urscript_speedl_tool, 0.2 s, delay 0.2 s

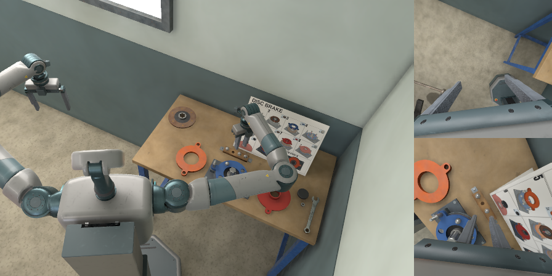R 286 1324 954, -1 100 -1, 90 1 43, 37. L -628 1173 1010, 0 100 0, 100 0 9, 128. Base. Camera 1442, 7 80 60, 100 -8 0

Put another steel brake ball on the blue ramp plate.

speedl(in_tool([0.001, -0.002, 0.028, 0.00, 0.00, 0.00]), a=5) # right
rq_move(175) # right
speedl(in_tool([-0.002, 0.000, -0.001, 0.00, 0.00, 0.00]), a=5) # left
rq_move(0) # left
set_base([0.000, 0.000, 0.00])
